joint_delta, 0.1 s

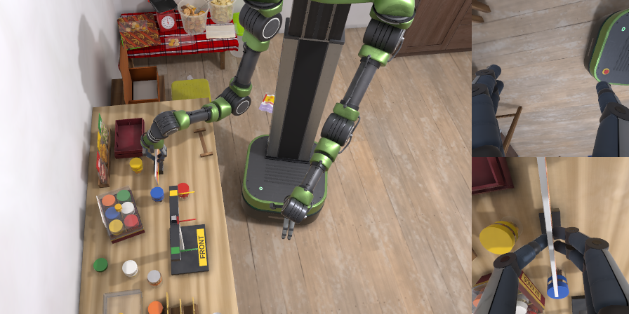R joints 44 10 103 -22 -79 -148, 411 -591 88, 0 0 -100, -21 98 0, 2, tips 0 -9 146, 12 10 147, -12 10 147. L joints -23 42 35 16 -114 25, 566 -19 -14, 0 0 -100, -100 0 0, 126, tips 0 75 145, 12 -74 147, -12 -74 147. Torso joints 595. Base. Camera 1348 -169 1561, -56 -5 -83, -13 99 3

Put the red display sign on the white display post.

R501501501500499499498t500515492i500487495m500489495 L500500501500500500500 B500500500
